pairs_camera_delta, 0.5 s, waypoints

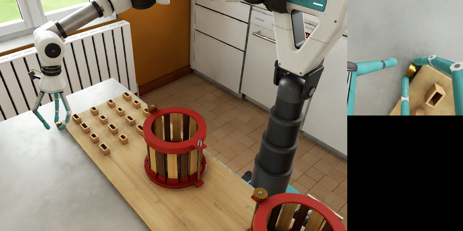R -420 33 1105, -14 84 52, 77 -23 59, 36, tips 0 -24 199, 22 13 200, -21 12 200. Base. Camera 1635, -2 -78 -62

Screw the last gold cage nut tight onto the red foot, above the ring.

position x=+0 y=+3 z=+2 grip=-25 thumb thumb_x=+0 thumb_y=+9 thumb_z=-2 index index_x=-10 index_y=-5 index_z=-3 middle middle_x=+11 middle_y=-6 middle_z=-3 | base forward=+0 left=+0 turn_left=+0.0
